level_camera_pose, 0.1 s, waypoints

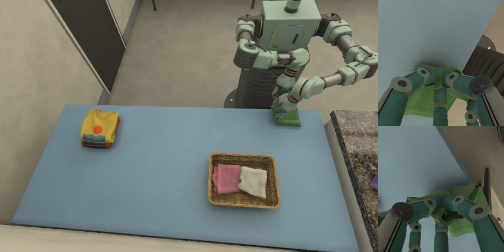R 421 925 678, -22 92 -32, 91 31 28, 5, tips 0 -7 147, 6 7 147, -12 8 147. L 405 926 598, -18 97 15, -76 -23 61, 3, tips 0 6 146, 8 -6 147, -10 -7 143. Base. Camera 1835, -6 87 49, 100 7 0
R605731419478592468591531528005t500500500i500500500m500500500 L601732399482597515424477561003t500500500i500500500m500500500 B500500500

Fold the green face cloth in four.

R609731419476591468590534528043t500533474i465475461m537477465 L605732399479597515425474561036t500472479i462524462m529518474
